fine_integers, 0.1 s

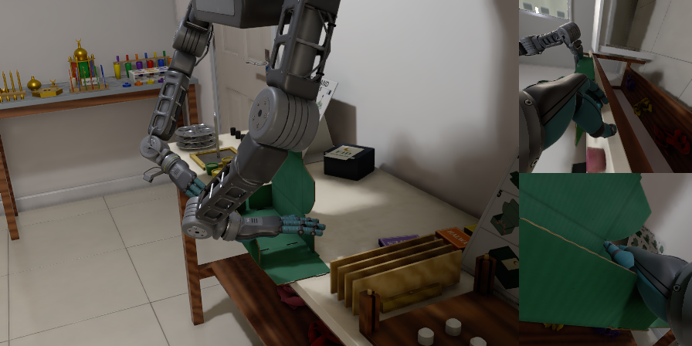R -5 -132 800, 49 -7 -87, 81 -34 48, 30, tips 56 104 74, 27 145 96, 5 153 102, -17 145 98. L -66 252 799, 68 -22 -70, 18 98 -13, 45, tips 15 -17 124, 21 -77 125, 4 -77 125, -12 -78 122. Base. Camera -488 -1181 1427, 35 87 -35, 92 -40 -5
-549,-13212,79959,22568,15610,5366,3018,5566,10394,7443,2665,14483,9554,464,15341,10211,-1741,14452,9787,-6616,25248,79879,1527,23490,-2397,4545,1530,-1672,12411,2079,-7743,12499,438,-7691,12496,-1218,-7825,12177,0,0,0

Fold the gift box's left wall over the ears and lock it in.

-447,-13077,79142,22657,15725,5110,1437,5609,10329,7454,2504,12584,11253,474,15345,10205,-1715,14396,9794,-6428,24231,84184,1506,23450,-2442,4542,1540,-1641,12415,2076,-7761,12501,440,-7709,12500,-1253,-7808,12176,5,-7,-1
